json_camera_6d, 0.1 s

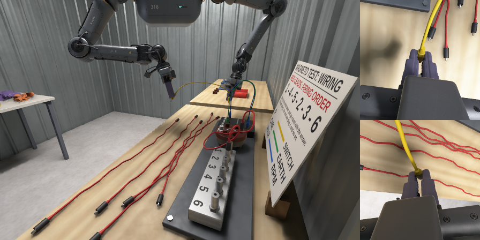R -41 -121 821, 29 96 2, 4 1 -100, 10. L 302 -130 1033, -32 95 -6, -88 -27 40, 10. Base. Camera 396, -2 -92 -39
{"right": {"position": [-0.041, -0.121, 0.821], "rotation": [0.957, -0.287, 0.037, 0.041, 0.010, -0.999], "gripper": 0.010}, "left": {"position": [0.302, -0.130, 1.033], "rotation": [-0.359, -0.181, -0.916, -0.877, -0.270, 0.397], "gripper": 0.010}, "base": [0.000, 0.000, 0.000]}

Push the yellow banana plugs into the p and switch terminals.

{"right": {"position": [-0.002, -0.131, 0.841], "rotation": [0.926, -0.364, -0.100, -0.080, 0.070, -0.994], "gripper": 0.000}, "left": {"position": [0.343, -0.126, 1.021], "rotation": [-0.344, -0.306, -0.888, -0.851, -0.298, 0.433], "gripper": 0.000}, "base": [0.000, 0.000, 0.000]}
